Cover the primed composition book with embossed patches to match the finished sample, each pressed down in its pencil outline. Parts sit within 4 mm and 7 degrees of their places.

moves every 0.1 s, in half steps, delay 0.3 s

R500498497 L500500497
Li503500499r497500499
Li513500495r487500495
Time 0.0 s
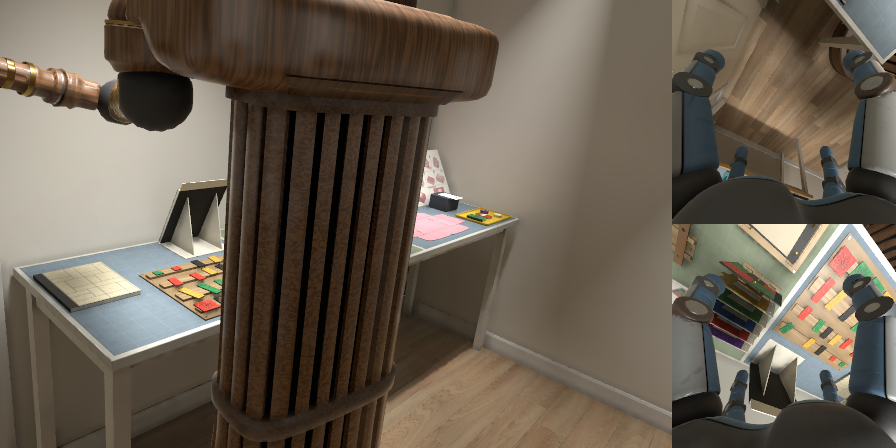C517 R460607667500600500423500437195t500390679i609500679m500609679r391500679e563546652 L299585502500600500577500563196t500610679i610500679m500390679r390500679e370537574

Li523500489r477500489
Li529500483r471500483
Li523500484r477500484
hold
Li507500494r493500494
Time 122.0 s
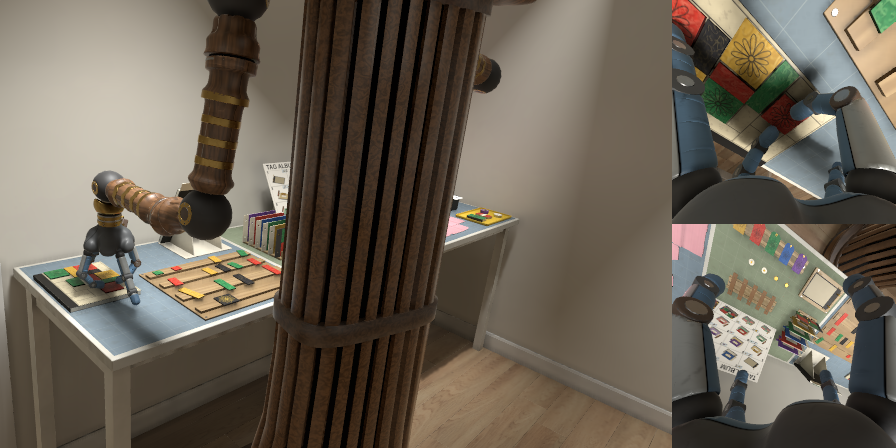C517 R518556707500600500417500444195t500390679i609500679m500609679r391500679e617496675 L360663578498600502567500574031t500525663i642500661m500475663r358500661e439582508

Lt500500501i503500497m500500501r496500496
Li501500499r496500496
Li499500501
Lr496500496
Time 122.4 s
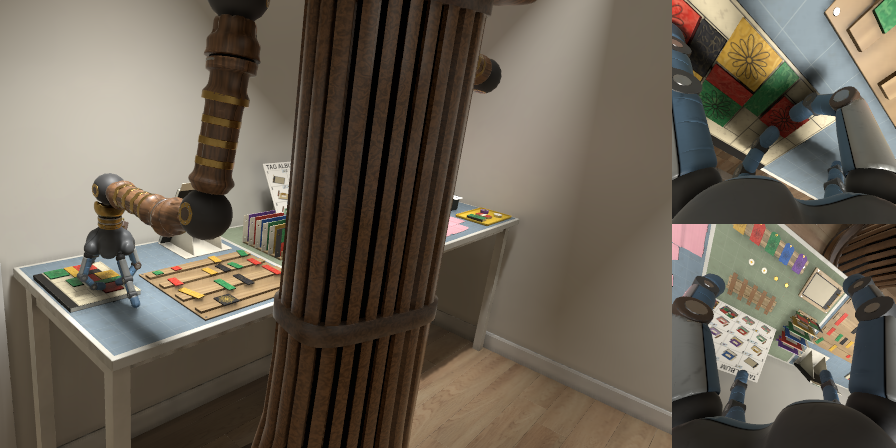C517 R518556707500600500417500444195t500390679i609500679m500609679r391500679e617496675 L360664578498600502567500574028t500524662i644500660m500477661r360500663e439582508

hold
L501502498
L513492505r495500496
L529482518t500501501i502500498m500499501r491500492
L555476537
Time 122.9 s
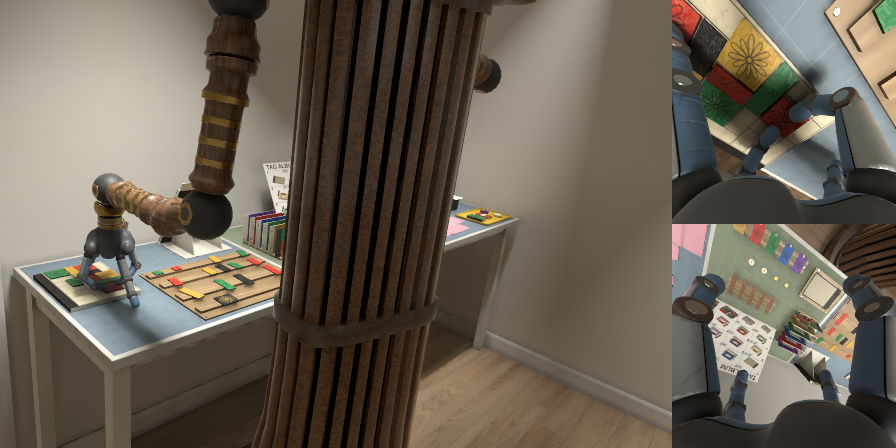C517 R518556707500600500417500444195t500390679i609500679m500609679r391500679e616496675 L360664578498600502567500574027t500523662i644500660m500477662r362500664e439582508

L579476555i502500498r495500496
L595480564499502497500i503500497r496500497
L599484569r498500498e498500508
L599488571499502497500e496502514
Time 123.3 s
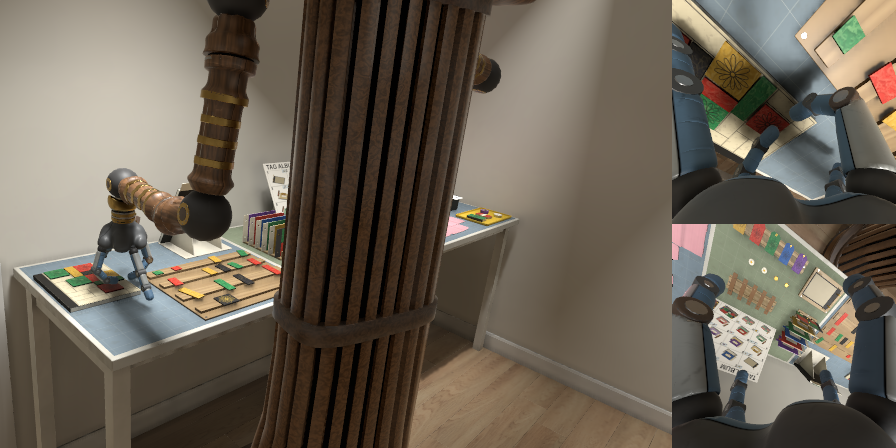C517 R518556707500600500417500444195t500390679i609500679m500609679r391500679e617496675 L369660585498600502567500574028t500524663i643500660m500476663r356500660e440582506

L599492571i504500496
L599492571501502498500r498500498
L598492570501504498500
L598496570
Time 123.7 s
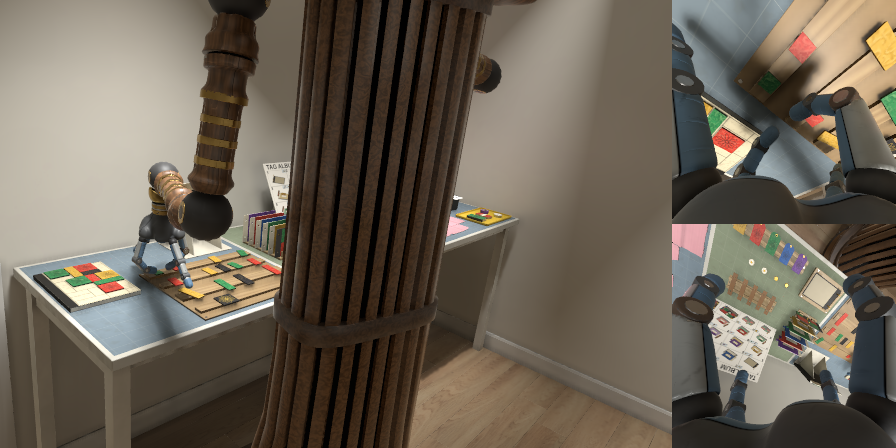C517 R518557707500600500417500444195t500390679i609500679m500609679r391500679e617496675 L391657600498600501568500573028t500524663i643500660m500476663r356500659e440582506

L598496573499502497500
L598498573
L595498575501502498500
L595500575
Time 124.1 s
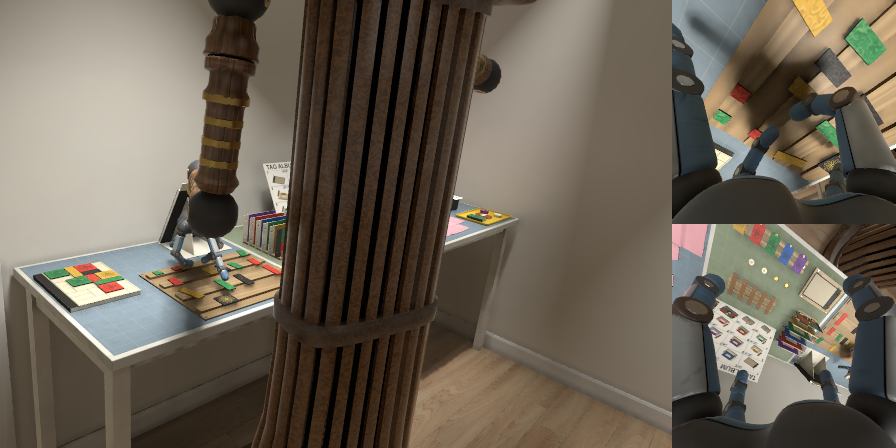C517 R518556707500600500417500444195t500390679i609500679m500609679r391500679e616496675 L413656616499600501569500572028t500524663i643500660m500476663r356500660e441583513

L594500577500502500500
L586504578
L576506576501502498500
L547508561
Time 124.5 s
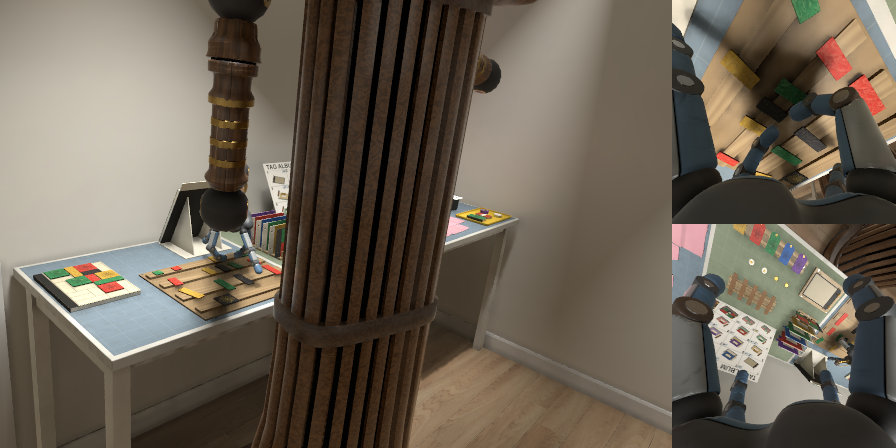C517 R518556707500600500417500444195t500390679i609500679m500609679r391500679e616496675 L435656634499600500570500572028t500524663i643500660m500476663r356500660e445583527

L521508543
L507506520
hold
hold
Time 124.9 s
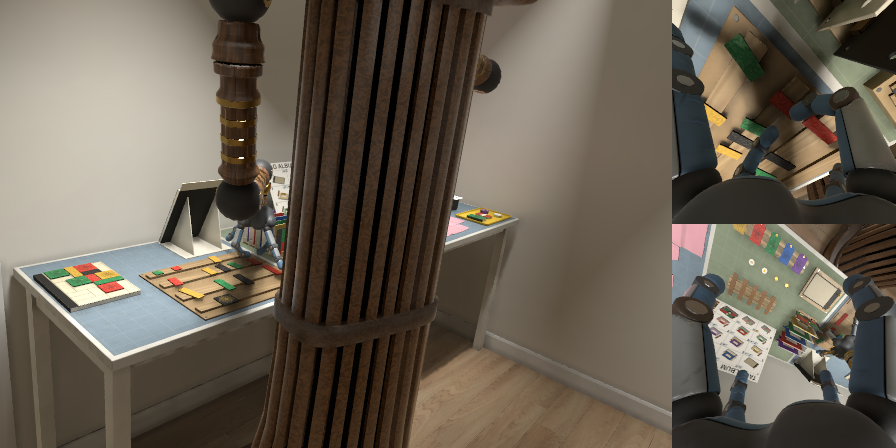C517 R518557707500600500417500444195t500390679i609500679m500609679r391500679e616496675 L448658649499600500570501571028t500524663i643500660m500476663r356500660e450582544

hold
L499512497
L498526499
L498524499
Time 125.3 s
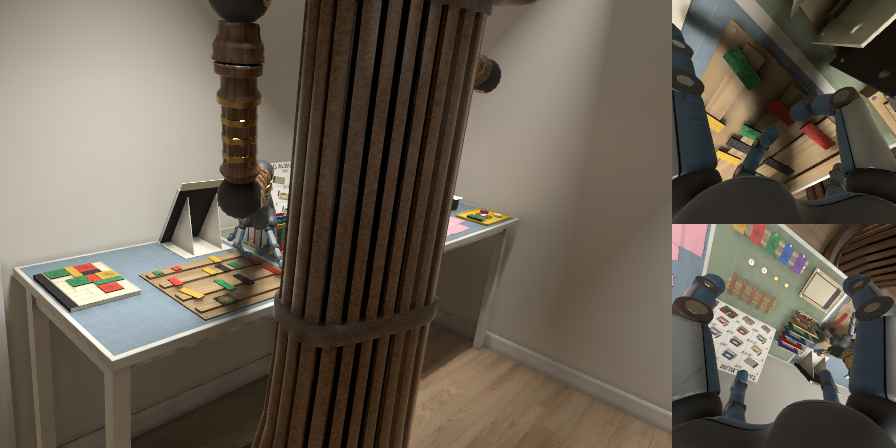C517 R518556707500600500417500444195t500390679i609500679m500609679r391500679e616496675 L449659651500600500570500571028t500524663i643500660m500476663r356500660e451581546

L499514497
hold
hold
Lt500497500i503500498m500503500r498500498
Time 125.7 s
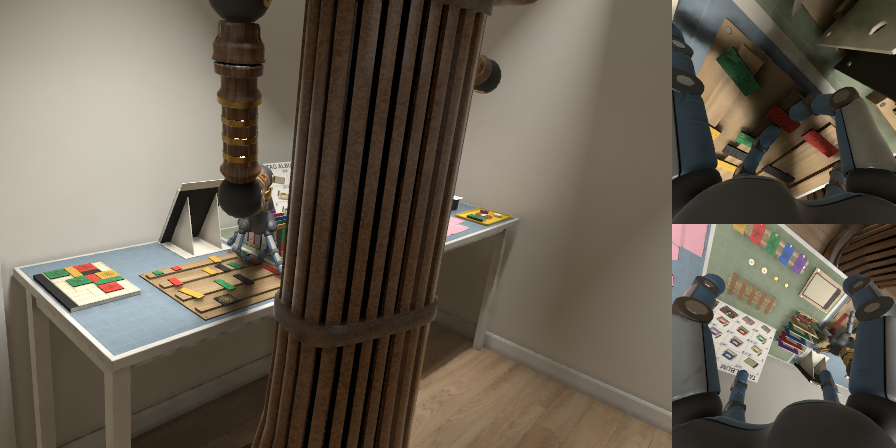C517 R518557707500600500417500444195t500390679i609500679m500609679r391500679e616496675 L449663651500600500571500571028t500524663i643500660m500476663r356500660e451581547

Lt500492500m500508500
Lt500499499i502500498m500502499
Lt500499499i498500502m500502499r499500499
Lt500496500i501500499m500504500r497500497
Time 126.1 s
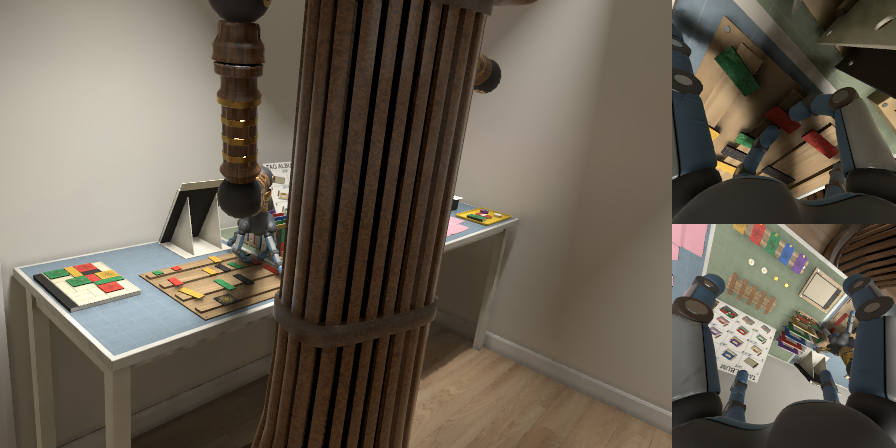C517 R518556707500600500417500444195t500390679i609500679m500609679r391500679e616496675 L449664651500600501571500571026t500522663i644500659m500477663r356500660e450581547

Lt500496501m500504501
Lt500496501i501500499m500504501
L499500497t500501500i501500499m500501499r497500497
Li501500499r498500498
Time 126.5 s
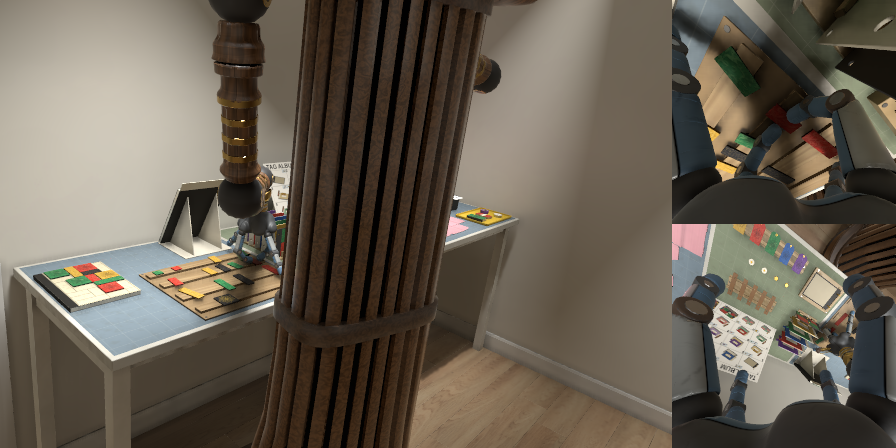C517 R518556707500600500417500444195t500390679i609500679m500609679r391500679e616496675 L449664651500600501571500571016t500518662i645500659m500482663r358500661e450581547

Lt500499499i499500500m500503498r499500499
Lt500498500m500502499r499500499
Li501500499
hold
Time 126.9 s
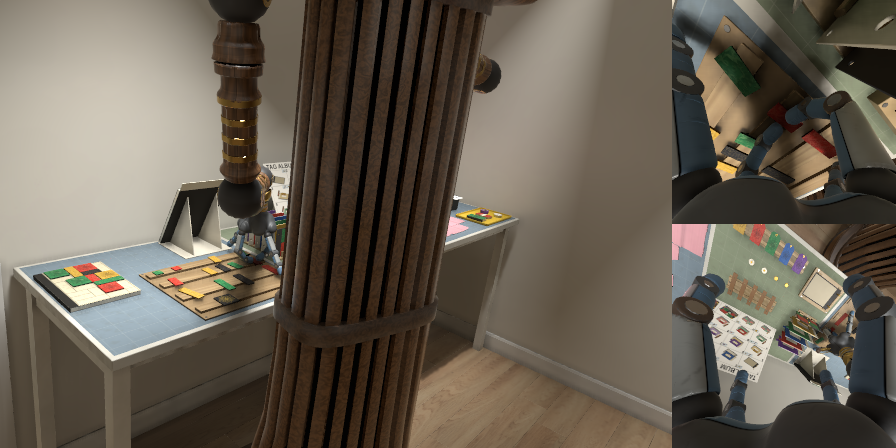C517 R518556707500600500417500444195t500390679i609500679m500609679r391500679e616496675 L449664651500600501571500571014t500517662i642500661m500484663r359500662e450581547

Li505500496r496500497
Lt500503501i505500496m500499500r495500496
L499498497t500507501i505500496m500494501
Lt500509501i505500496m500491501r496500497
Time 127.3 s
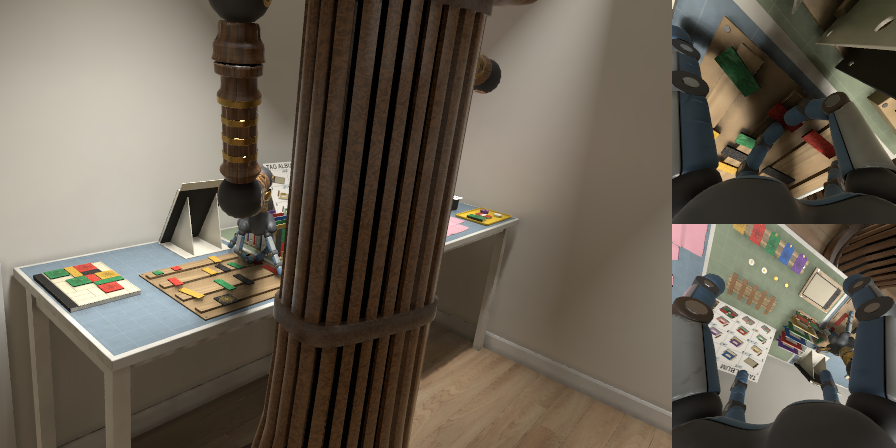C517 R518556707500600500417500444195t500390679i609500679m500609679r391500679e616496675 L449664651500600501571500571010t500514662i639500664m500485662r360500663e450581547

Lt500508501
hold
Lt500503500
Lt500501500
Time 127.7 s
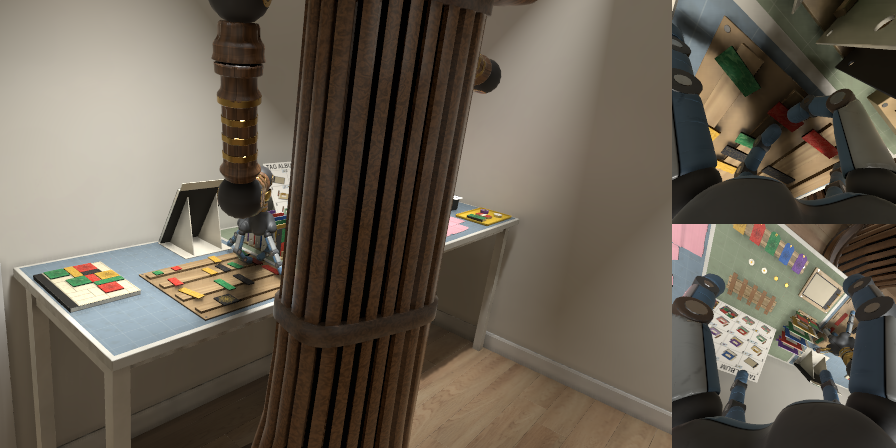C517 R518556707500600500417500444195t500390679i609500679m500609679r391500679e616496675 L449664651500600501571500571023t500521662i644500659m500479663r356500659e450581547

hold
Lt500499500
L499494497
L499488497
L499482497
L501478498
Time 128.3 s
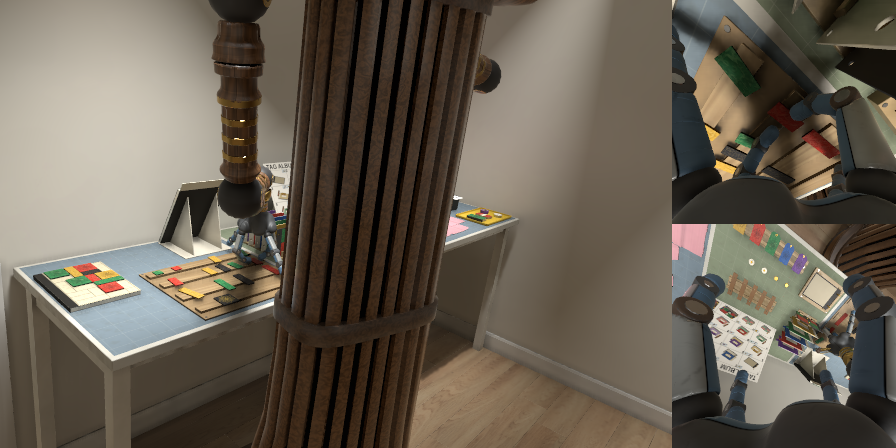C517 R518556707500600500417500444195t500390679i609500679m500609679r391500679e616496675 L449664651500600500571500571029t500525663i646500658m500476663r354500658e450581547

L501478498
L499486497
hold
hold
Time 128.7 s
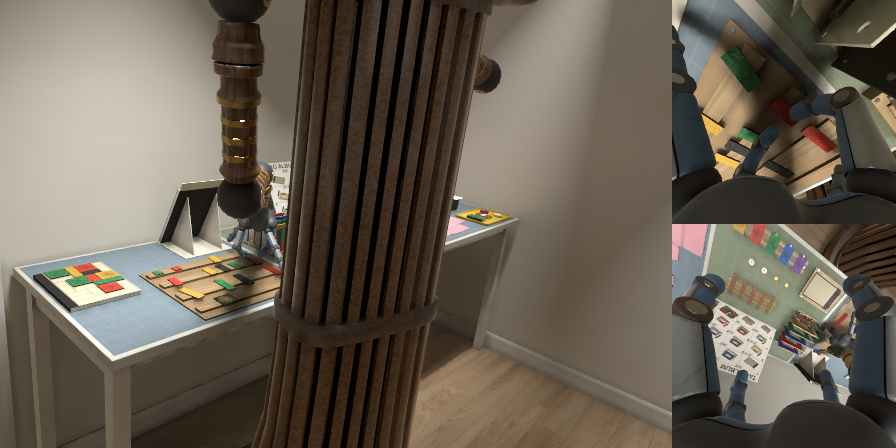C517 R518556707500600500417500444195t500390679i609500679m500609679r391500679e616496675 L449660651500600501571500571029t500524663i646500658m500476663r354500658e450581546

hold
L503514502
L507526504
L506524501
L503514499
